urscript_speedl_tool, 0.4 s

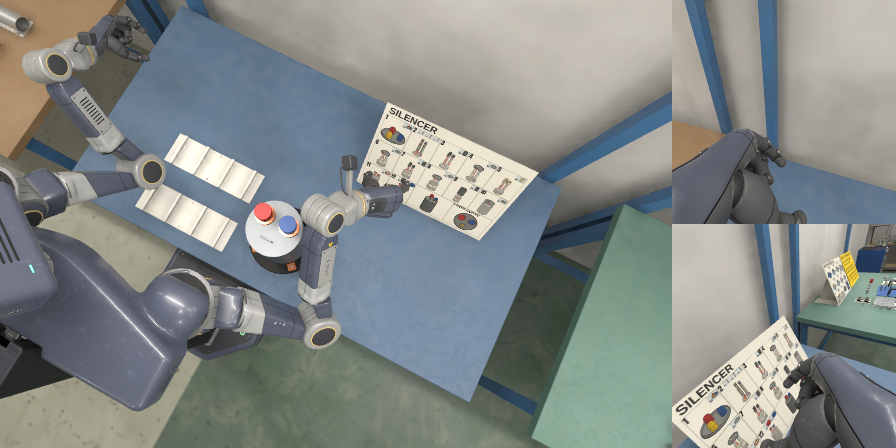R 125 924 276, 14 76 63, 98 0 -22, 44, tips 15 7 125, 15 87 126, 6 44 74, -10 40 66, -21 39 60. L -469 924 619, 60 78 17, 16 10 -98, 37, tips 15 -11 124, 15 -82 125, 7 -43 74, -10 -40 66, -21 -39 59. Base. Camera 1260, 1 98 18, 100 -1 0

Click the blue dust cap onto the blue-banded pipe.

speedl(in_tool([0.000, 0.000, 0.000, 0.00, 0.00, 0.00]), a=5) # right
rq_move(140) # right
set_thumb([0.000, 0.000, 0.000]) # right
set_index([0.000, 0.000, 0.000]) # right
set_middle([0.000, 0.000, 0.000]) # right
set_ring([0.000, 0.000, 0.000]) # right
set_little([0.000, 0.000, 0.000]) # right
speedl(in_tool([-0.090, -0.078, -0.061, 0.24, 0.03, -0.59]), a=5) # left
rq_move(157) # left
set_thumb([0.000, 0.000, 0.000]) # left
set_index([0.000, 0.000, 0.000]) # left
set_middle([0.000, 0.000, 0.000]) # left
set_ring([0.000, 0.000, 0.000]) # left
set_little([0.000, 0.000, 0.000]) # left
set_base([0.000, 0.000, 0.000])
